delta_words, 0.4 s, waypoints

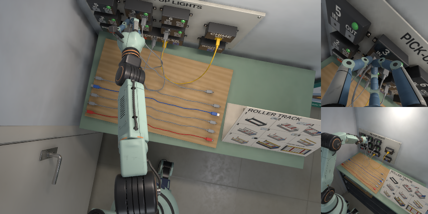R -86 833 378, -3 42 91, 100 -6 6, 4, tips 0 -14 146, 1 1 140, -13 7 146. Base. Camera 2015, 2 100 8, 100 -2 0

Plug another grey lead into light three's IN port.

R right 1 down 2 away 9 tipaway 0 close 4t499517491i498499499m516481486 B500500500
